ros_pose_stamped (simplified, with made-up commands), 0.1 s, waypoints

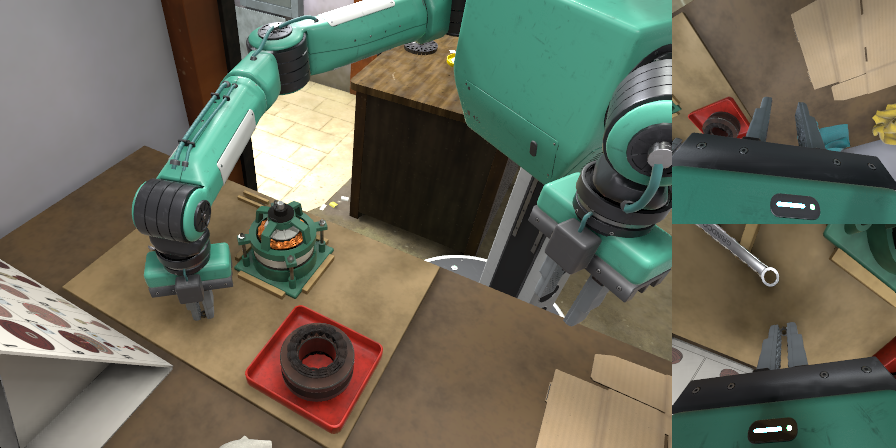R 727 32 845, 0 0 -100, -96 29 0, 9. L 406 352 1061, -1 0 -100, 0 100 0, 30. Base. Camera 754 502 1446, -35 -63 -69, -89 46 2
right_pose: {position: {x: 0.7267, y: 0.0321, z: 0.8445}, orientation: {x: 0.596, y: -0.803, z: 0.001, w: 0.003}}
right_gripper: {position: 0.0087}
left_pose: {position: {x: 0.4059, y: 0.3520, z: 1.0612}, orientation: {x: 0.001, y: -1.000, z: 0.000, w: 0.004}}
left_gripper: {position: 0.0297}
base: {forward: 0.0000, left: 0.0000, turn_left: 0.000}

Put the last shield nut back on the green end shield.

right_pose: {position: {x: 0.7256, y: 0.0201, z: 0.8694}, orientation: {x: 0.674, y: -0.738, z: 0.000, w: 0.002}}
right_gripper: {position: 0.0000}
left_pose: {position: {x: 0.4057, y: 0.3520, z: 1.0610}, orientation: {x: 0.000, y: -1.000, z: 0.000, w: 0.001}}
base: {forward: -0.0002, left: -0.0001, turn_left: 0.000}
